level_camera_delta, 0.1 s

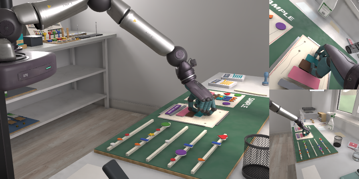R 239 452 1215, -8 100 5, 85 9 -52, 12, tips 18 27 107, 18 64 109, 7 45 64, -10 41 58, -22 41 52. Camera 1216, 0 28 96, 100 1 0

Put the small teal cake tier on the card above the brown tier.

R500496500501500501501t500498500i500502500m500500500r500499500l501499501
